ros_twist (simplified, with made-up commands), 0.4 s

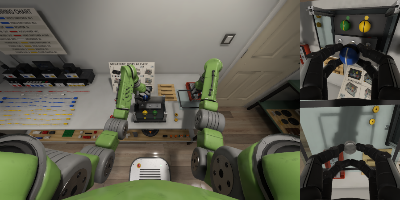R 568 -346 222, 0 0 -100, 0 100 0, 20, tips 18 -17 145, 18 19 146, -18 5 141, -18 -4 141. L 553 35 207, -1 -34 -94, 1 94 -34, 27, tips 19 21 146, 18 -22 146, -18 -22 146, -18 21 146. Base. Head 0 55. Camera 107 -1 818, 57 0 -82, 0 -100 0

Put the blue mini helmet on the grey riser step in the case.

right_twist: {linear: {x: 0.000, y: -0.002, z: -0.001}, angular: {x: 0.00, y: 0.00, z: 0.00}}
right_gripper: {position: 0.005}
right_thumb: {thumb_x: 0.000, thumb_y: 0.000, thumb_z: 0.000}
right_index: {index_x: 0.000, index_y: 0.000, index_z: 0.000}
right_middle: {middle_x: 0.000, middle_y: 0.000, middle_z: 0.000}
right_ring: {ring_x: 0.000, ring_y: 0.000, ring_z: 0.000}
left_twist: {linear: {x: 0.037, y: -0.196, z: -0.019}, angular: {x: 0.00, y: 0.00, z: 0.01}}
left_gripper: {position: 0.012}
left_thumb: {thumb_x: 0.000, thumb_y: 0.000, thumb_z: 0.000}
left_index: {index_x: 0.000, index_y: 0.000, index_z: 0.000}
left_middle: {middle_x: 0.000, middle_y: 0.000, middle_z: 0.000}
left_ring: {ring_x: 0.000, ring_y: 0.000, ring_z: 0.000}
cmd_vel: {linear: {x: 0.000, y: 0.000}, angular: {z: 0.000}}
head: {pan: 0.00, tilt: 0.00}
